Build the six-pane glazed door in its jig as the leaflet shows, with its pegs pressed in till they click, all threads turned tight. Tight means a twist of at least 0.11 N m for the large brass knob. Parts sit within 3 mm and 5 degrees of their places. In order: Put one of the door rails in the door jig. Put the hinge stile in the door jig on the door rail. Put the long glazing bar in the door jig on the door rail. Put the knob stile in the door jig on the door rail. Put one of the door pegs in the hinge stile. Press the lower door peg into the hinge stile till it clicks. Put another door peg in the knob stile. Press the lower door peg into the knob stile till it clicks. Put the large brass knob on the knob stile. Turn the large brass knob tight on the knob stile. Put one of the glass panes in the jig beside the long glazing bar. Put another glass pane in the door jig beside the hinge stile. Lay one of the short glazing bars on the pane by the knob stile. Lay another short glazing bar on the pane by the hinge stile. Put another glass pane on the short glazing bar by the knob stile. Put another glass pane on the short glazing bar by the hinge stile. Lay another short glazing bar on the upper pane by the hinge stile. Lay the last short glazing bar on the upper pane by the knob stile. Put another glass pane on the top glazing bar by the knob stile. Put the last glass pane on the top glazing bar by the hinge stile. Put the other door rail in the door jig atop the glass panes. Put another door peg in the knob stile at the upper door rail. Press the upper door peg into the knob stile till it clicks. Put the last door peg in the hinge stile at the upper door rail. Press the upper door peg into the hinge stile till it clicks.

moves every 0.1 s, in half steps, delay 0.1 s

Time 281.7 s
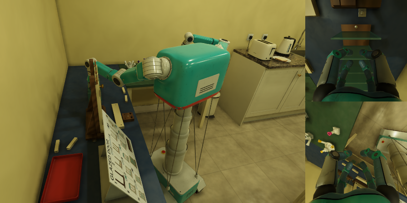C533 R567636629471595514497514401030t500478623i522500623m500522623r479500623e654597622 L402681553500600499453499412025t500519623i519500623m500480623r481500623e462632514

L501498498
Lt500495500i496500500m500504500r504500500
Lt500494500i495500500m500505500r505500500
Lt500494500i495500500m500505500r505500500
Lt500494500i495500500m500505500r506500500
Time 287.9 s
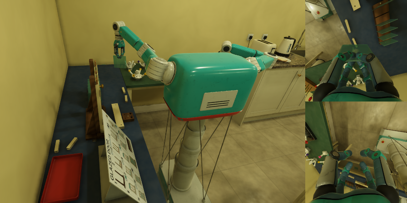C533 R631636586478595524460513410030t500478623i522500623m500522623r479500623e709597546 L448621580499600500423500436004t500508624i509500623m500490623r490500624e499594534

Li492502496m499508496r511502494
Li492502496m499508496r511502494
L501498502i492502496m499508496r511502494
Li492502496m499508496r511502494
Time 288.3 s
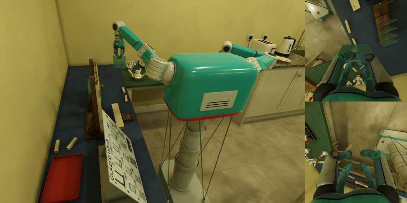C533 R631636586478595524459514410030t500478623i522500623m500522623r479500623e708597546 L448620579499600500423500436004t500508624i509500623m500490623r490500624e499594534

Li492502496m499508496r511502494
Li492502495m499508496r511502494
L501496498500498500500i492502495m499508496r511502494 B500500500
L500496500498492499500i492502496m499508496r511502494
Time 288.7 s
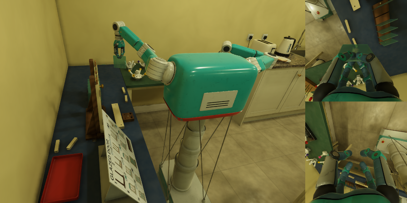C533 R631636586478595524459514410030t500478623i522500623m500522623r479500623e709597546 L448620579499600500423500436004t500508624i509500623m500490623r490500624e499594534

L499488498496486501500i492502496m499508496r511502494e498484499
L496478493495478503500i492502496m499508496r511502494e499472502
L494464490495472503500i492502496m499508496r511502494e498460501
Re500504500 L489446487493468502500i492502496m499508496r511502494e490442497
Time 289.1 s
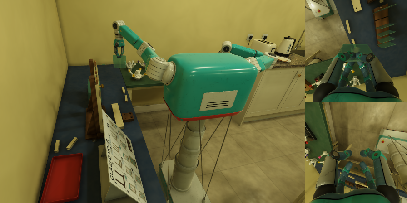C533 R631636586478595524459513410030t500478623i522500623m500522623r479500623e709597546 L448618578499600497430498429004t500508624i509500623m500490623r490500624e499591534

L486428482493464502500i492502496m499508496r511502494e484430491
L482416474493464504500i492502496m499508496r511502494e479422486
L482410468493464504500i492502496m499508496r511502494e474420480
L481404464495464505500i492502496m499508496r511502494e474418474
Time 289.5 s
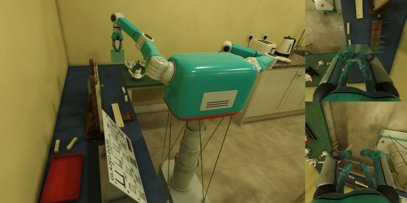C533 R631636586478595524459514410030t500478623i522500623m500522623r479500623e708598546 L445603574499600491453491412004t500508624i509500623m500490623r490500624e494572532

L479400457496464505500i492502496m499508497r511502494e474416468
L480402451496464505500i492502496m499507497r511502494e475418462
L480406445496464505500i492502496m499508496r511502494e479424457
L480414438498464506500i492502496m499508496r511502494e486428461
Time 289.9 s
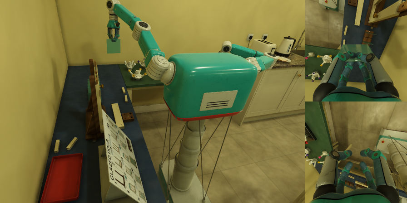C533 R631636586478595524459514410030t500478623i522500623m500522623r479500623e708598546 L440582565499599487479487403004t500508624i509500623m500490624r490500624e489555524

L481422434498462506500i492502496m499508496r511502494e494436461
L484430429498462506500i492502496m499508496r511502494e503446468
L485442425498464506500i492502496m499508496r511502494e515456475
L486456422498464506500i492502496m499508496r511502494e527462485
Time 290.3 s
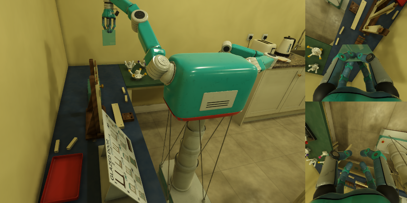C533 R631636586478595524459514410030t500478623i522500623m500522623r479500623e708598546 L437569552499599486503486401004t500508624i509500623m500490624r490500624e489545518

L488468422500464506500i492502496m499508496r511502494e534470491
L491482421500464506500i492502496m499508496r511502494e537476496
L493494419503464505500i492502496m499508496r511502494
L495506420503464505500i492502496m499508496r511502494
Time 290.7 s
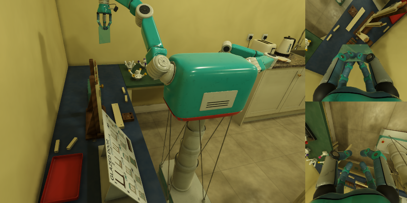C533 R631636586479595524459514410030t500478623i522500623m500522623r479500623e708597546 L434562534499599486534487407004t500508624i509500623m500490624r490500624e497537515

L496518424503464505500i492502495m499507496r511502494
L496528426505464505500i492502495m499507496r511502494
L494536432507464504500i492502496m499508496r511502494
L493542436507464504500i492502496m499508496r511502494e509504505
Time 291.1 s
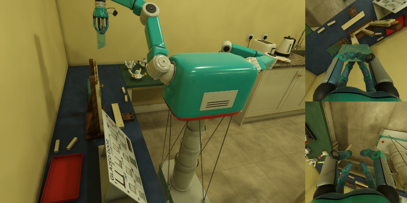C533 R631636586479595524459514410030t500478623i522500623m500522623r479500623e708598546 L433568518499599490558492419004t500508624i509500623m500490623r490500624e503537517

L491544442508464502500i492502496m499508496r511502494e501504502
L489544449508466500500i492502496m499507496r511502494e493508504
L485544458508466500500i492502496m499507496r511502494e484512506
L482538468508468500500i492502496m499507496r511502494
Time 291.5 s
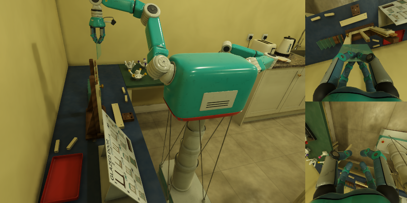C533 R631636586478595524459514410030t500478623i522500623m500522623r479500623e708598546 L431578506500600496577497437004t500508624i509500623m500490623r490500624e501538517

L482528476508474500500i492502496m499507497r511502494
L485516486506482500500i492502496m499508497r511502494
L490506493504488499500i492502496m499508497r511502494
Li492502496m499508496r511502494
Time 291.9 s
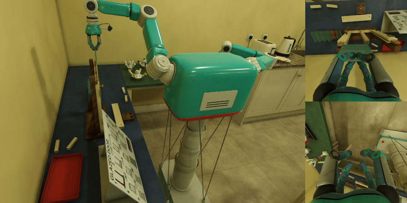C533 R631636586478595524459514410030t500478623i522500623m500522623r479500623e708598546 L427584502501600501587500451005t500508624i509500623m500490624r490500624e497540517

Li492502496m499508496r511502494
Li492502496m499508496r511502494
L501498498i492502496m499507496r511502494
L501498498i492503496m499507496r511503494
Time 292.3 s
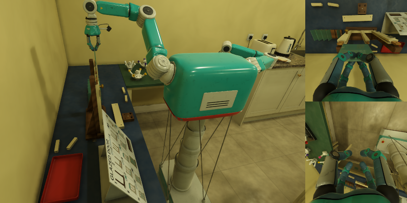C533 R631636586478595524459514410030t500478623i522500623m500522623r479500623e708598546 L427584502501600501588500453004t500508624i509500623m500490624r490500624e497540517

Li492503496m499507496r511503494
Li492503496m499507496r511503494
Li492503495m499507496r511503494
L501500498i492503495m499507496r511503494
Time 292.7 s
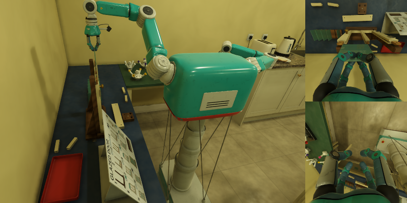C533 R631636586478595524459514410030t500478623i522500623m500522623r479500623e708598546 L427584502501600501588500453004t500508624i509500623m500490623r490500624e497540517

L496510499498498499500i492503496m499507497r511503494
L494522498496498499500i492503496m499507497r511503494
L494530498i492503496m499507497r511503494
L496530499498500499500i492503496m499508496r511503494
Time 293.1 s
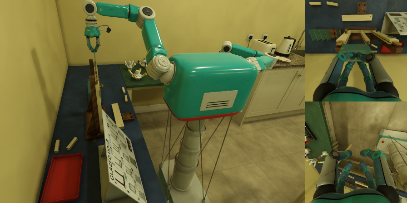C533 R631636586478595524459514410030t500478623i522500623m500522623r479500623e708598546 L426587502501600500588499453005t500508624i509500623m500490623r490500624e496542518

L499526498i492503496m499508496r511503494
L501518498i492503496m499508496r511503494
L501508498i492503496m499507496r511503494
Li492503496m499507496r511503494
